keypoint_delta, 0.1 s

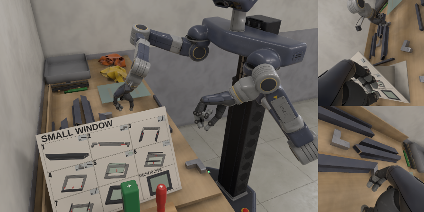R -160 629 1030, 15 98 10, -94 12 31, 37, tips 15 23 124, 24 75 125, 6 74 125, -10 40 65, -21 39 59. L 144 490 691, -34 90 -26, 81 15 -56, 5, tips 15 -37 125, 24 -57 125, 6 -57 125, -10 -41 66, -21 -39 59. Base. Camera 749, 0 51 86, 100 1 0

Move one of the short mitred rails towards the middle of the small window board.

R450491519501500509488500497t500496500i501499500m500500500r500500500l500500500 L500500500503500498496499503t500501500i500500499m500500499r500500500l500500500
